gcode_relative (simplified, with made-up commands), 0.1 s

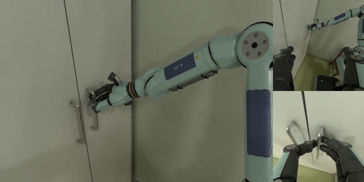R 660 -513 1051, 85 7 -52, 9 -100 0, 4, tips 0 -14 173, 15 12 174, -15 15 175. L 532 36 1207, -5 -93 -37, -93 -9 36, 152, tips 0 92 177, 15 -91 178, -15 -91 178. Camera 201 116 1690, 33 -72 -61, -91 -42 1

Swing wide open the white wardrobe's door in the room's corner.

T1 G91 G1 X-5.5 Y0.6 Z-0.1 A0.0 B0.0 C0.0 S0.0
T1 M100 (thumb) 0.0 2.3 -0.6
T1 M100 (index) 0.0 -2.0 -0.1
T1 M100 (middle) 0.0 -2.5 -0.6
